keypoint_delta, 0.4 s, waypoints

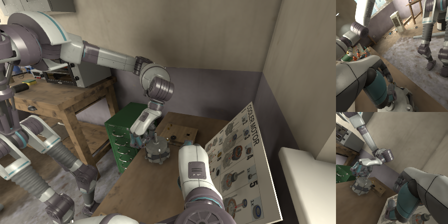R 46 366 295, 7 82 56, 10 -57 82, 19, tips 24 31 133, 25 86 135, 8 54 93. L -117 455 497, 5 100 1, 65 -4 76, 0, tips 24 -44 134, 27 -70 135, 9 -56 79. Base. Camera 535, -2 51 86, 100 4 0

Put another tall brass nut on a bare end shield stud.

R500500500t500499500i500500500m500501500 L493502499508497520530499501t500504500i499496500m500500500 B500500500
